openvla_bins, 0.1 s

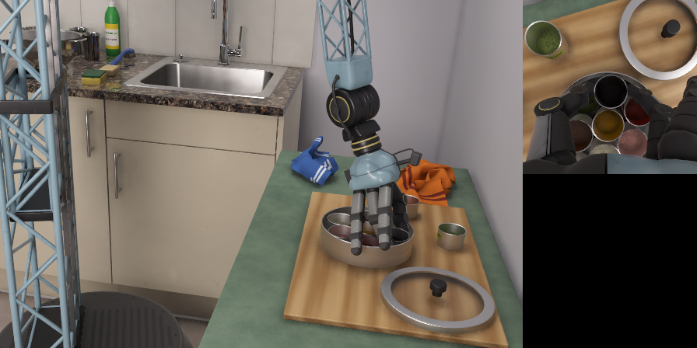R 276 120 1297, 32 94 7, -52 24 -82, 52, tips 0 -37 175, 30 124 157, 0 39 179, -30 124 157. Camera 642, 5 -93 -37

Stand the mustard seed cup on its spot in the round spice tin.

127 129 126 128 128 128 63 128 128 128 128 128 128 128 128 128 128 128 128
